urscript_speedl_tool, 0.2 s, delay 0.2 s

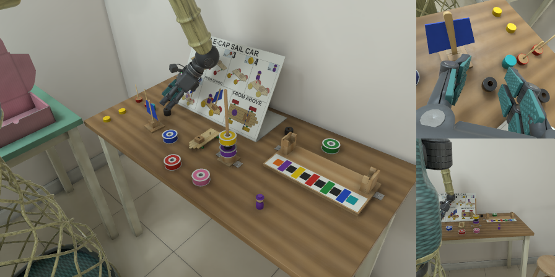R -203 638 1104, -71 70 0, 1 1 100, 55. Camera 721, -5 61 79, 100 7 0

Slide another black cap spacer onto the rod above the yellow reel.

speedl(in_tool([0.007, 0.011, 0.014, -0.03, 0.01, 0.02]), a=5)
rq_move(129)
